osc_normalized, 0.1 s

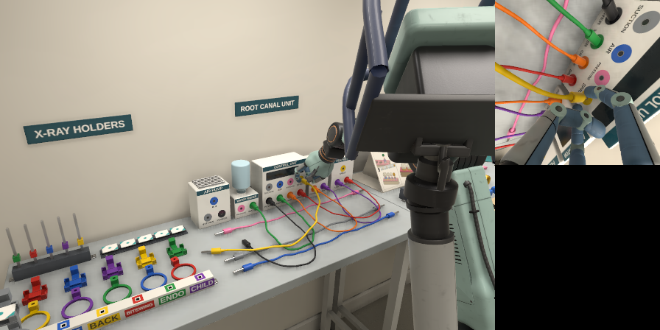R 633 -82 93, 62 2 -78, 78 4 62, 31, tips 0 28 103, 18 10 147, -19 10 147. Base. Camera -197 583 553, 83 -44 -36, -47 -88 -2

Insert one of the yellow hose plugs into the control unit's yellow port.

[-0.025, 0.001, -0.003, 0.004, 0.005, -0.007, 0.56, 0.000, 0.000, 0.000, 0.000, 0.000, 0.000, 0.000, 0.000, 0.000, 0.000, 0.000, 0.000]
